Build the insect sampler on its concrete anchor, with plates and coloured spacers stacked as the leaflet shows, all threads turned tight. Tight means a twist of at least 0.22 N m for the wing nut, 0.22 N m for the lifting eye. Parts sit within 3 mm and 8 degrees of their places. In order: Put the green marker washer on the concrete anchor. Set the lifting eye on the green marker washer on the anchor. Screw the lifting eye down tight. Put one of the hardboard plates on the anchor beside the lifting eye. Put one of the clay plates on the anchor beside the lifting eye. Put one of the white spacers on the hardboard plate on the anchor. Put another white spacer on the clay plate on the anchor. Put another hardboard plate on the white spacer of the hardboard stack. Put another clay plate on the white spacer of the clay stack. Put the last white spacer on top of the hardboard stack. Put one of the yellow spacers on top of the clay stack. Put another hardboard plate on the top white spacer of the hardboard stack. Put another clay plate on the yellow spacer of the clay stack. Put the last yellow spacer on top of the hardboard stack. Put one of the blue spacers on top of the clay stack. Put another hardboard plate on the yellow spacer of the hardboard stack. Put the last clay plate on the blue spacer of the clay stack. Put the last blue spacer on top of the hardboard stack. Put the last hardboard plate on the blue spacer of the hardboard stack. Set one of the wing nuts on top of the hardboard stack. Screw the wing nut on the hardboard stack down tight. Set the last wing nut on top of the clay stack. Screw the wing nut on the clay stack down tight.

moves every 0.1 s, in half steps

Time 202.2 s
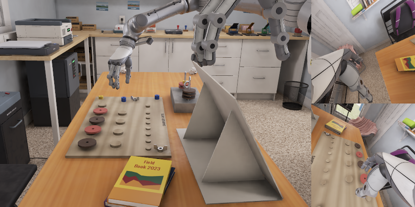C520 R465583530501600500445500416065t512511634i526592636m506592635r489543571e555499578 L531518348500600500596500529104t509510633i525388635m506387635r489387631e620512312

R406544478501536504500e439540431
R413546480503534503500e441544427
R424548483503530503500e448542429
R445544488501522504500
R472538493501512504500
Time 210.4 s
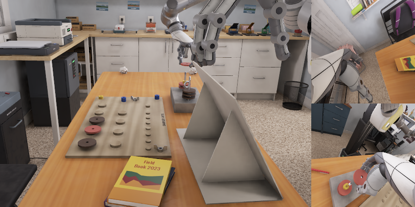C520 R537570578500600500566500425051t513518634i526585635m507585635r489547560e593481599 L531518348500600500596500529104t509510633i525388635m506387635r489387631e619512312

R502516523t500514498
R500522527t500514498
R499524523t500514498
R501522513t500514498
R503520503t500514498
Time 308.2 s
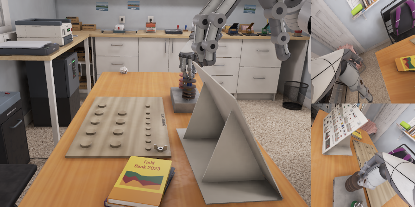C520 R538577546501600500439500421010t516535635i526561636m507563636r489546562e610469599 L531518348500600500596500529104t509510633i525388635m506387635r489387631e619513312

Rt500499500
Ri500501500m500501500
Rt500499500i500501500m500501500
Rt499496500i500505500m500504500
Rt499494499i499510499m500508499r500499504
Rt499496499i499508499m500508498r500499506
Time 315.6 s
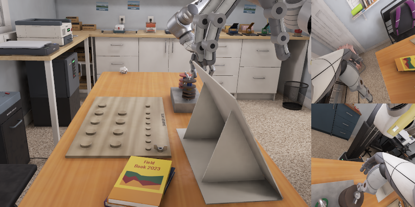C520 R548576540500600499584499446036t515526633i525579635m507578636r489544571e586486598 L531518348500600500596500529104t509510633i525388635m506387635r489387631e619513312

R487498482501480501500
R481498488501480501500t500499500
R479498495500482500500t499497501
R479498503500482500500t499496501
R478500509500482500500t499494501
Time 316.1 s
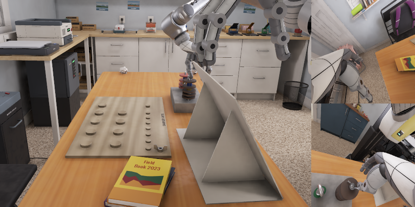C520 R543576539500600500592500460035t515527633i525579635m507578636r489544571e579488595 L531518348500600500596500529104t509510633i525388635m506387635r489387631e619513312

R481500518500482500500t499494501
R483500523500482500500t499493501
R490500528501482501500t499492501
R499500531501482501500t499493501
R506498533500482500500
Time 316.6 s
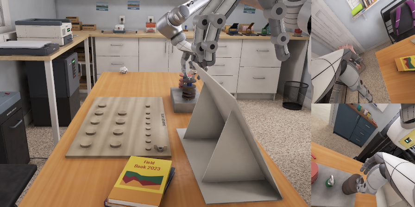C520 R540576545500600499597500476042t513520635i525579635m507578636r489544571e577490594 L531518348500600500596500529104t509510633i525388635m506387635r489387631e619513312

R512498530500482500500
R517500525501482501500
R523498519503482500500t500502499
R526498514501482499500t501504499
R528498507500482500500t501506499
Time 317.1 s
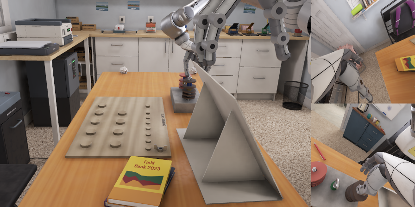C520 R545576551500600500600500493045t513517634i525579635m507578636r489544571e580488595 L531518348500600500596500529104t509510633i525388635m506387635r489387631e619513312

R527498500500482500500t501507499
R523498492500482500500t501508499
R519498485500482500500t501508499
R516498479500482500500t501508499
R508498476500482500500t501506500
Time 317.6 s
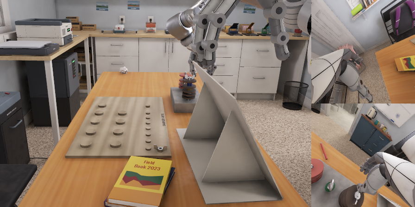C520 R549576548500600500600500509037t514525633i525579635m507578636r489544571e581488596 L531518348500600500596500529104t509510633i525388635m506387635r489387631e619513312

R501498475500482500500
R492498477500482500500t500501500
R487500480500482500500t500498500
R481500485500482500500t499496501
R478500491500482500500t499494501
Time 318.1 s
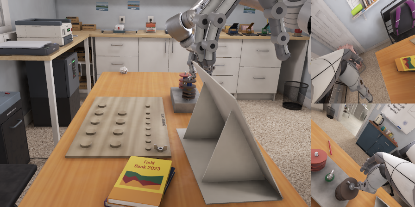C520 R546576544500600500597500525033t515529633i525579635m507578636r489544571e575491593 L531518348500600500596500529104t509510633i525388635m506387635r489387631e619513312

R475498499500482500500t499493501
R474498507500480500500t499492501
R475500515501480501500t499492501
R478500520501482501500t499492501
R485500525500482500500
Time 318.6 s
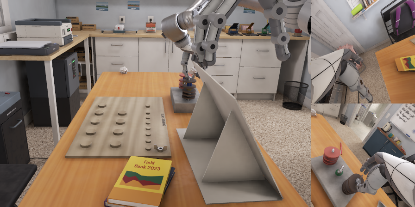C520 R540576547501600500591500541042t514520635i525579635m507578636r489544571e572494591 L531518348500600500596500529104t509510633i525388635m506387635r489387631e619513312

R492498529500482500500
R499498531501482501500t500500499
R506498530501484501500t500502500
R512498525500484500500t501504500
R516498520500482500500t501506500
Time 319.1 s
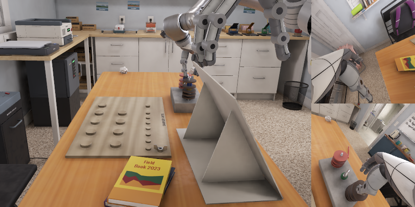C520 R540576554501600499583500555045t513517635i525579635m507578636r489544571e575492593 L531518348500600500596500529104t509510633i525388635m506387635r489387631e619513312

R521500514501482501500t501507499
R525500507501482501500t501508499
R527498500500482500500t502509499
R526498493500482500500
R522498485500482500500t501506499
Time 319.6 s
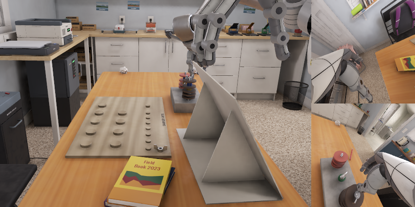C520 R545576555500600500573500568037t514525634i525579635m507578636r489544571e579491595 L531518348500600500596500529104t509510633i525388635m506387635r489387631e619513312

R516500482500482500500
R509500486
Rt500498501
R503498497t499496501
Rt499495501
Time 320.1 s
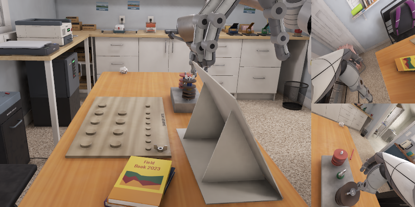C520 R547576553500600500569500572034t515528633i525579635m507578636r489544571e578491595 L531518348500600500596500529104t509510633i525388635m506387635r489387631e619513312

Rt499494501
Rt499494501
Rt499493501
hold
Rt499493501
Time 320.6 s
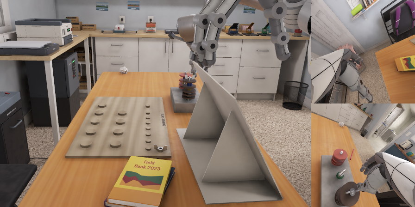C520 R547576553500600500569500572037t514525634i525579635m507578636r489544571e578491595 L531518348500600500596500529104t509510633i525388635m506387635r489387631e619513312

R501500501
R502500509t499496501m500499500
R502490509t501503500i500496500m500495500
R503478506t501507500i500495500m500494500
R490474493500494500500t501507499
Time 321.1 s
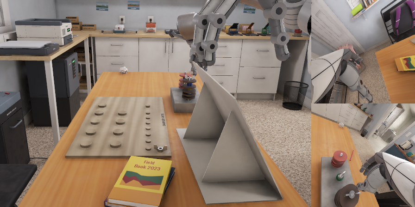C520 R547574554500600500569500573030t515527635i525575635m507573636r489544571e580490595 L531518348500600500596500529104t509510633i525388635m506387635r489387631e619513312

R471480478500484500500i500499500m500498499
R459488467500478500500t501507498i500497499m500496498r500500499
R457494466500478500500t500501500i500499500m500499500r500499500e454520477
R467504473500484500500t500501500i500499500m500499500r500500499e461516479
R482514487501490501500t500505499i500497500m500497500r500500498
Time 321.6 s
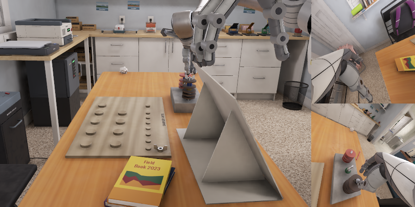C520 R537573547501600500556500583024t515531634i525573635m507571635r489543571e571493591 L531519348500600500596500529104t509510633i525388635m506387635r489387631e619513312

R495518494t500498500i500499500m500501500r500500501
R500518500i500501500m500501500r500500501
R501514499500506500500t500499501i500499501m500498501
R503506500500516500500t500503501i500496501
R503500500500522500500i500495500
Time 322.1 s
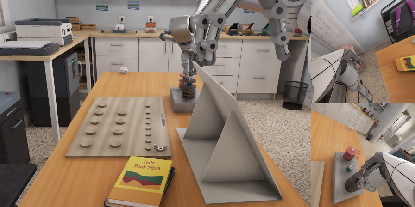C520 R537576547501600500561500579019t516533634i525569636m507568636r489543571e569496590 L531518348500600500596500529104t509510633i525388635m506387635r489387631e619513312

R503498500499524501500t500504499i500497499m500498499
R503496500499518501500t500501500m500499500
Ri500499500
R501498501
hold
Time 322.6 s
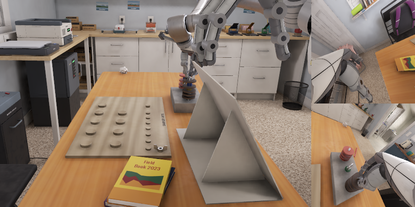C520 R537576547500600499569500573016t516534634i525566635m507566636r489543571e570495590 L531518348500600500596500529104t509510633i525388635m506387635r489387631e619513312

hold
R503498500500502500500
R503498500500516500500
R503498500500530500500
R503498500500538500500
R504498502500538500500
